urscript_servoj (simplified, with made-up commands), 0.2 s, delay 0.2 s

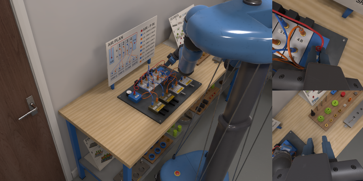R joints -10 18 124 -12 -109 11, 572 -176 365, 56 -10 -82, -15 -99 2, 24. L joints -27 26 61 -32 -77 77, 616 75 98, 38 39 -84, 71 -70 0, 11. Torso joints 841. Base. Camera -840 854 1279, 70 -26 -66, -33 -94 2
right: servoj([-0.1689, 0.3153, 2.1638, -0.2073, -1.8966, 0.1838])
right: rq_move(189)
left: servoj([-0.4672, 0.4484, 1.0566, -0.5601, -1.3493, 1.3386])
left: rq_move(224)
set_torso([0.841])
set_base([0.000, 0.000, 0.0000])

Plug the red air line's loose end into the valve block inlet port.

right: servoj([-0.1679, 0.3153, 2.1630, -0.2064, -1.8959, 0.1835])
left: servoj([-0.4664, 0.4482, 1.0506, -0.5591, -1.3425, 1.3401])
left: rq_move(255)
